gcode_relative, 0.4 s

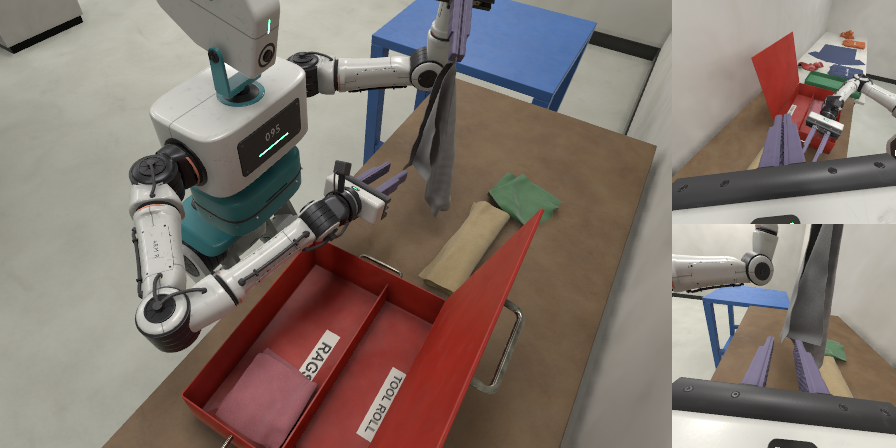R 401 101 212, 7 97 -24, 100 -8 0, 33. L 451 196 468, 39 -80 -47, -85 -51 16, 2. Base. Camera 715 -578 904, -37 53 -76, 82 57 1

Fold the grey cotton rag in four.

T1 G91 G1 X0.1 Y10.4 Z-2.5
T2 G91 G1 X0.0 Y0.0 Z0.0 A0.0 B0.0 C0.0 S0.0
